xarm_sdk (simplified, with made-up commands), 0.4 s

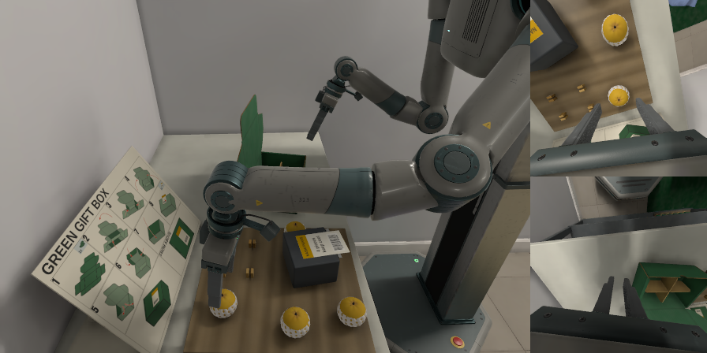R 459 -210 116, 39 8 -92, 21 96 17, 22. L 729 432 103, 14 -3 -99, 21 98 0, 80. Base. Camera 635 897 689, 0 -83 -56, -100 1 -1
right.set_servo_cartesian([459.1, -209.7, 115.7, 169.4, 21.3, 163.6])
right.set_gripper_position(146)
left.set_servo_cartesian([729.0, 431.5, 103.0, -179.9, 8.0, 167.8])
left.set_gripper_position(532)
base.move(0.0, 0.0, 0.0)

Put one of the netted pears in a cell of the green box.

left.set_servo_cartesian([729.3, 431.5, 54.8, -179.7, 7.9, 167.8])
left.set_gripper_position(485)
base.move(0.0, -0.1, 0.0)
